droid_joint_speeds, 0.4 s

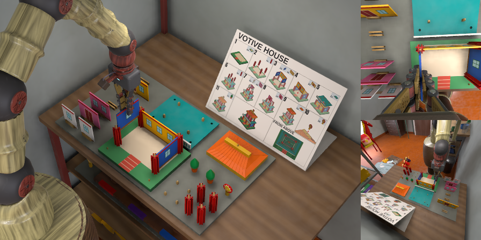R joints -12 14 36 96 0 34 15, 539 110 150, -1 0 -100, -6 -100 0, 3. Torso joints 254. Base. Camera -306 -777 1461, 52 41 -75, 62 -78 0

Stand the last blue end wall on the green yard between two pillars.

[0.00, 0.17, 0.09, -0.07, 0.00, -0.19, 0.00, 1.00, 0.000, 0.000, 0.000, 0.000]
